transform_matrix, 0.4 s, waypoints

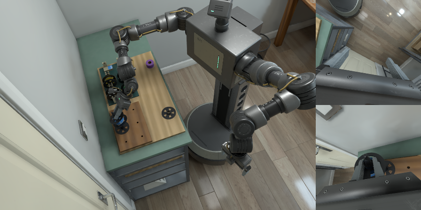R 687 -150 214, 75 9 -66, -16 -94 -31, 26. L 438 491 364, 0 0 -100, 0 100 0, 110. Base. Camera 834 691 1500, -24 -48 -84, -79 60 -12
right matrix: 0.643 -0.162 0.749 0.687 -0.341 -0.936 0.090 -0.150 0.686 -0.313 -0.657 0.214; gripper: 0.026
left matrix: -1.000 0.000 -0.001 0.438 0.000 1.000 -0.001 0.491 0.001 -0.001 -1.000 0.364; gripper: 0.110
base: 0.000 0.000 0.000

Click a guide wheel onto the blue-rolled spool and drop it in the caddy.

right matrix: 0.605 -0.500 0.620 0.644 -0.686 -0.723 0.086 -0.275 0.405 -0.477 -0.780 0.225; gripper: 0.014
left matrix: -1.000 0.000 0.000 0.438 0.000 1.000 0.000 0.490 0.000 0.000 -1.000 0.365
